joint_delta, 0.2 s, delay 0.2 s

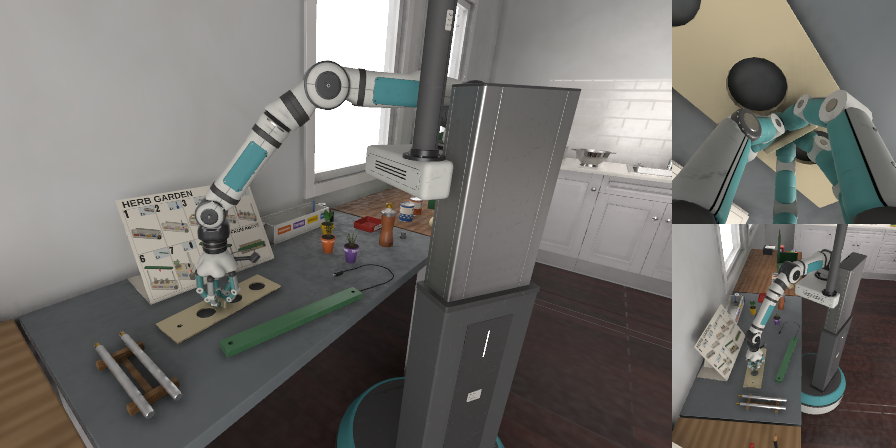R joints -79 78 64 0 37 -42, 176 624 26, 0 0 -100, -51 86 1, 7, tips 0 -6 145, 12 -7 140, 7 12 145, -7 12 145, -12 -7 140. Torso joints 877. Base. Camera -663 626 547, 87 -35 -35, -36 -93 4

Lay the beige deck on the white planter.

R498404590492507513518t500525481i499511498m483469470r516468470l505515495 B500500500
